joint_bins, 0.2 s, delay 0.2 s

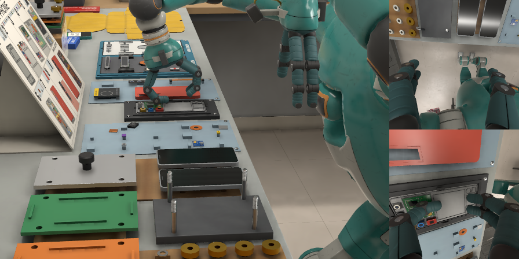R joints 109 74 -71 106 112 -99 -121, 440 -221 17, -32 1 -95, -95 1 32, 42, tips 0 -30 130, 12 29 131, -12 29 131. L joints 134 93 -52 135 -44 106 -8, 293 228 200, 0 0 -100, 0 -100 0, 126, tips 0 75 145, 12 -74 147, -12 -74 147. Torso joints 338. Base. Camera 561 1205 526, -10 -92 -38, -99 11 1

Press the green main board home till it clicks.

130 131 131 135 118 134 132 86 128 128 128 128 128 128 128 128 128 128 128 128 128 128 128 128 255 128 128 128 128 128 128 128 128 128 128 128 128 128
